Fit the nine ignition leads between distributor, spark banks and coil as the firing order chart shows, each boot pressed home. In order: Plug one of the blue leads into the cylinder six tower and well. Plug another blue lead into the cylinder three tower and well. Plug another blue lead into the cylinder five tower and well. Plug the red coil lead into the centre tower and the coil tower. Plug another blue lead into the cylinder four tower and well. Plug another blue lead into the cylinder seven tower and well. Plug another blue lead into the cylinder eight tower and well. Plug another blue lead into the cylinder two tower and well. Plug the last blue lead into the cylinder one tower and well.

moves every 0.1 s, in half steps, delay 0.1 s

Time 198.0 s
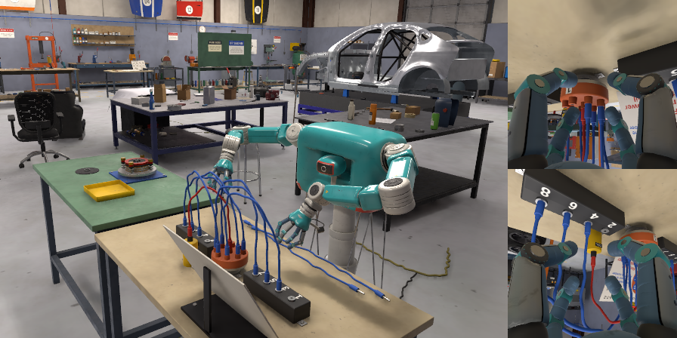C516 R467644686479578442556461427047t500470623i530500623m500531623r469500623e489608789 L533669609445583496564539434047t500530623i530500623m500469623r470500623e610606562

R555422476514450502500 L569536470497534476500
R557422474514450502500 L569536470497534476500
R561426474516450500500 L569536468497534476500
R573440470520452499500 L569532466495534476500
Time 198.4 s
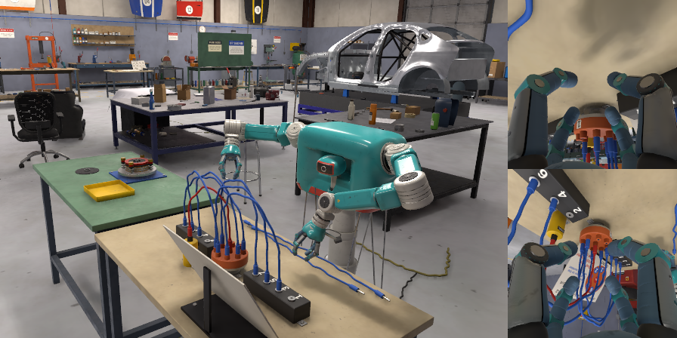C516 R481626680502585448582468452047t500470623i531500623m500531623r469500623e482601777 L550678602463592508549526417047t500530623i530500623m500469623r470500623e623599558

R589458465524456499500 L569526464493532474500
R603494463528470499500 L567518462491528470500e510470498
R609528463532486499500 L565512458489526470500
R607554465532498499500 L563506456487526468500
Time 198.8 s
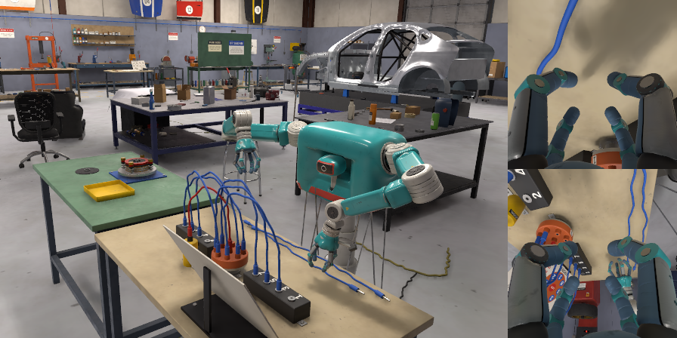C516 R502624672513594468591476467047t500470623i531500623m500531623r469500623e476598754 L565683593484598508534513407047t500530623i530500623m500469623r470500623e627593557

R603568469530504499500 L563502456485522466500
R599576473530508501500 L557494454483520466500
R592582483530506505500 L555488452481518467500
R568590506532498515500 L557486452481518467500
